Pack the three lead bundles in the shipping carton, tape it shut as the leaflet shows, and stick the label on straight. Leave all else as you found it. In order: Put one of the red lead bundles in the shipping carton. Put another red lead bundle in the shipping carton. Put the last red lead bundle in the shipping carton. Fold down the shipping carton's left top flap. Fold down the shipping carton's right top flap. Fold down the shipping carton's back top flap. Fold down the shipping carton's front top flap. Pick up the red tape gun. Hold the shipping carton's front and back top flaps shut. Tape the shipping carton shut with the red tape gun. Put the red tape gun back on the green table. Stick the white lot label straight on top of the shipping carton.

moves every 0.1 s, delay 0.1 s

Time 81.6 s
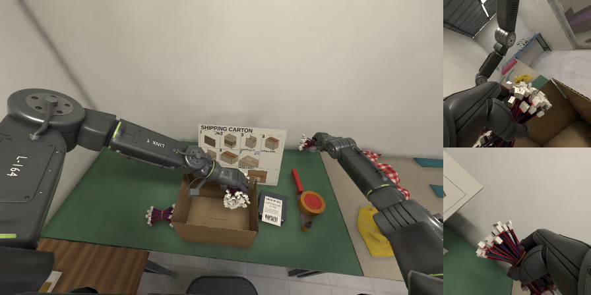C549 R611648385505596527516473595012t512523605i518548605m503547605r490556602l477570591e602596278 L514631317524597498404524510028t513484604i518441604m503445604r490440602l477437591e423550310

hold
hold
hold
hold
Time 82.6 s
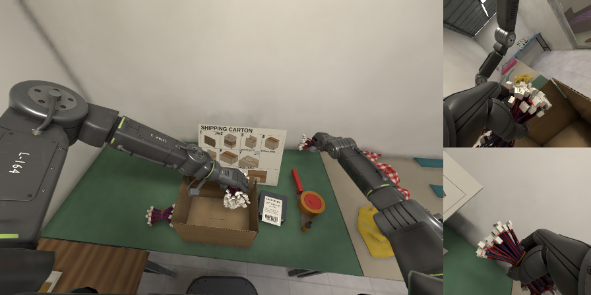C549 R611648385505596527516473595012t512523605i518548605m503547605r490556602l477570591e602595278 L514632317524597498403524510028t513484604i518441604m503445604r490440602l477437591e426548311

L508552501501500507500i501508499r500503499l497505500
L509557501501500508500
L509559501501500508500
L509560500501500507500
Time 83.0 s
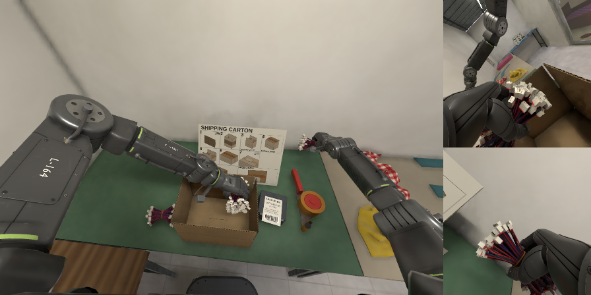C549 R611648385505596527516473595012t512523605i518548605m503547605r490556602l477570591e602595278 L516647318517598498402517510029t513484604i518440605m503445604r490441601l477437591e434556313

L508559500502500507500
L507557500502500506500
L506554500
L505552500501499503500
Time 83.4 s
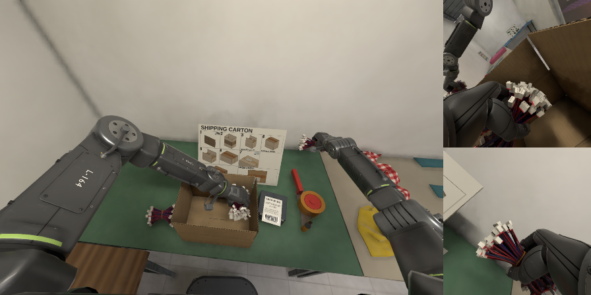C549 R611648385505596527516473595012t512523605i518548605m503547605r490556602l477570591e602595278 L519665318509600498401510511029t513484604i518440605m503445604r490441601l477437591e444569313

L504549500
L503545500
L502541499
L501535499
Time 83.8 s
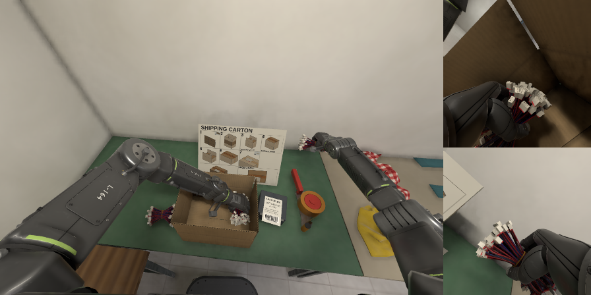C549 R611648385505596527516473595012t512523605i518548605m503547605r490556602l477570591e602595278 L521681319507600499401507510029t513484604i518440605m503445604r490441601l477437591e450582309

L500530499
L499523499
L499518499
L498514499e502515491
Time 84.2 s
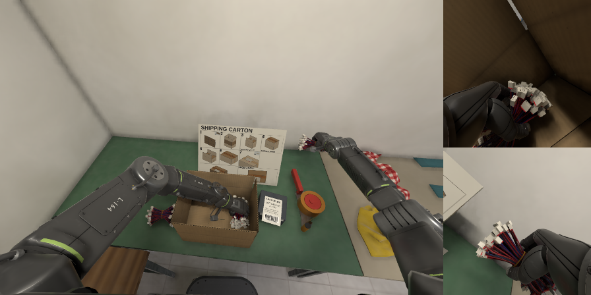C549 R611648385505596527516473595012t512523605i518548605m503547605r490556602l477570591e602596278 L521692319507600499401507510029t513484604i518440605m503445604r490441601l478436591e454593303

L499509500
Lt498483497r500500501l496505500
hold
hold
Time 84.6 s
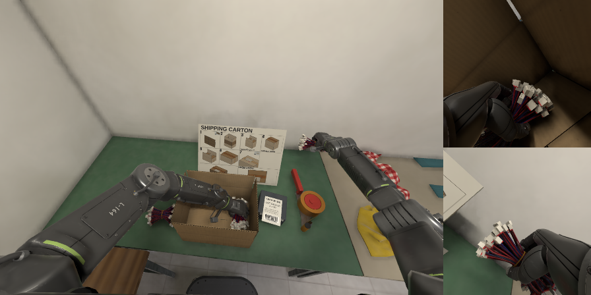C549 R611648385505596527516473595012t512523605i518548605m503547605r490556602l477570591e602595278 L521694319507600500401507510028t513483604i518440605m503445604r490443601l478436591e454595302

Lr500502500
L500500499500500500500
hold
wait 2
L499500499500500500500
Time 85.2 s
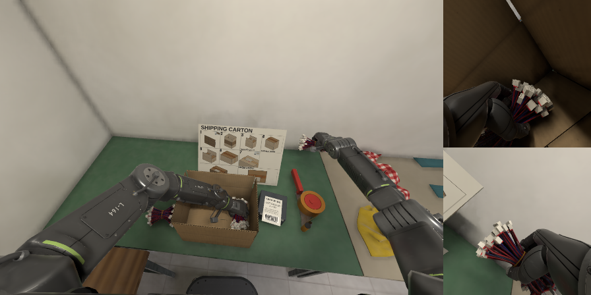C549 R611648385505596527516473595012t512523605i518548605m503547605r490556602l477570591e602595278 L521694319508600500401508510028t513483604i518440605m503445604r490444602l478436591e454595302

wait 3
L500501499t499488498i501507499r500501500l498504500
Lt500496500i500502500l499501500
Lt500501500i500499500m500499500r500499500l500499500
Lt500501500i500499500m500498500r500498500l499499500
